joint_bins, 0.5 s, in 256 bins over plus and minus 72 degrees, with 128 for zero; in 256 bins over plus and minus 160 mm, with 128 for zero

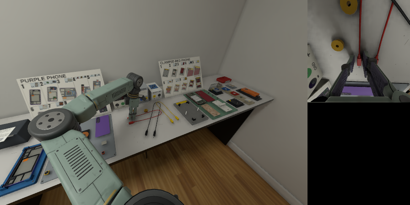R joints -59 103 89 94 84 101 30, 729 152 842, -9 19 -98, -90 -44 0, 22. Torso joints 577. Base. Camera 242 0 1320, 80 0 -61, 1 -100 0

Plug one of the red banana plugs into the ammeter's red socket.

128 128 128 128 128 128 128 0 128 128 128 128
